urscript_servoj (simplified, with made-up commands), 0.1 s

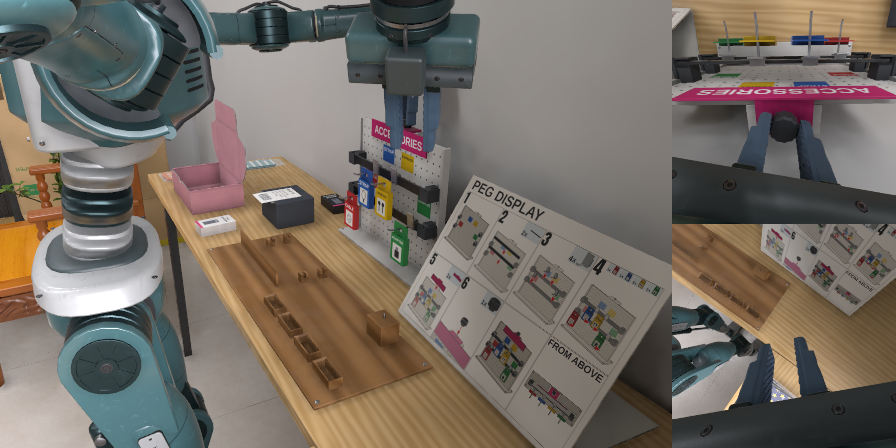R joints 55 112 -39 128 -57 75 -30, 306 -354 440, 25 33 -91, 79 -62 -1, 22. L joints 87 22 -80 49 82 -95 18, 620 213 321, -1 -1 -100, 15 99 -1, 27. Torso joints 499. Base. Camera 31 -830 574, 34 85 -39, 93 -37 0
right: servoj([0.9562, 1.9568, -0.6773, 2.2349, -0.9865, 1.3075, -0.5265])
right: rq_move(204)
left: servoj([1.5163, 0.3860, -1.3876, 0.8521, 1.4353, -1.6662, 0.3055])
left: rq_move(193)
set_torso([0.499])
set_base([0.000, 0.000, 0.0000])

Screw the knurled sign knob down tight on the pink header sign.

right: servoj([0.9564, 1.9561, -0.6758, 2.2348, -0.9860, 1.3086, -0.5255])
left: servoj([1.5136, 0.3875, -1.3804, 0.8522, 1.4338, -1.6673, -0.2357])
left: rq_move(255)
